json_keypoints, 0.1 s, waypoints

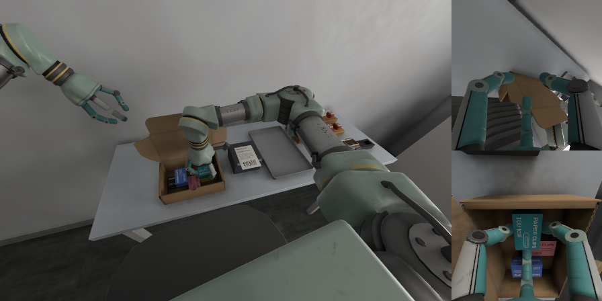R 447 -66 51, 0 0 -100, -81 58 0, 47, tips 0 -31 147, 29 16 146, -26 15 146. L 640 163 239, 0 -45 -89, 83 -49 25, 50, tips 0 33 147, 29 -16 147, -28 -16 147. Base. Head -20 48. Camera 101 -27 547, 62 -23 -75, -35 -94 0
{"right": {"points": [446.6, -65.5, 170.5, 473.7, -84.9, 50.5, 419.5, -46.1, 50.5], "thumb": [0.0, -30.6, 146.5], "index": [29.0, 16.1, 146.3], "middle": [-25.9, 15.5, 145.8]}, "left": {"points": [639.6, 217.2, 345.7, 668.8, 145.7, 247.5, 610.7, 180.1, 229.9], "thumb": [0.0, 32.9, 146.8], "index": [28.5, -16.4, 146.7], "middle": [-28.4, -16.4, 146.6]}, "base": [0.0, 0.0, 0.000], "head": [-0.356, 0.837]}

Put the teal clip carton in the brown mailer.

{"right": {"points": [446.0, -65.1, 171.0, 467.4, -80.9, 51.1, 425.2, -50.5, 50.9], "thumb": [0.0, -23.6, 144.5], "index": [21.0, 10.1, 143.3], "middle": [-20.9, 12.5, 144.7]}, "left": {"points": [639.8, 217.8, 345.5, 669.2, 146.0, 247.4, 610.8, 180.7, 229.6], "thumb": [0.0, 33.1, 147.1], "index": [28.8, -16.5, 146.7], "middle": [-28.7, -16.6, 146.7]}, "base": [0.2, 0.2, 0.000], "head": [-0.351, 0.837]}
